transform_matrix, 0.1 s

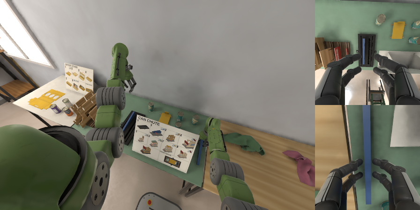R 600 -139 37, -1 0 -100, -1 100 0, 21, tips 18 -18 147, 18 19 147, -18 19 147, -18 -20 146. L 624 458 373, 0 0 -100, 1 -100 0, 29, tips 18 22 146, 18 -23 146, -18 -23 146, -18 23 146. Base. Camera 111 32 880, 64 25 -73, 37 -93 0
right matrix: -1.000 -0.010 -0.006 0.600 -0.010 1.000 -0.002 -0.139 0.006 -0.002 -1.000 0.037; gripper: 0.021; thumb: 0.018 -0.018 0.147; index: 0.018 0.019 0.147; middle: -0.018 0.019 0.147; ring: -0.018 -0.020 0.146
left matrix: 1.000 0.008 0.003 0.624 0.008 -1.000 0.000 0.458 0.003 0.000 -1.000 0.373; gripper: 0.029; thumb: 0.018 0.022 0.146; index: 0.018 -0.023 0.146; middle: -0.018 -0.023 0.146; ring: -0.018 0.023 0.146
base: 0.000 0.000 0.000

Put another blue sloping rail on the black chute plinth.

right matrix: -1.000 -0.010 -0.001 0.600 -0.010 1.000 -0.001 -0.139 0.001 -0.001 -1.000 0.032; gripper: 0.012; thumb: 0.018 -0.012 0.147; index: 0.018 0.014 0.147; middle: -0.018 0.014 0.147; ring: -0.018 -0.016 0.146
left matrix: 1.000 0.008 0.002 0.624 0.008 -1.000 -0.002 0.458 0.002 0.002 -1.000 0.373; thumb: 0.018 0.023 0.146
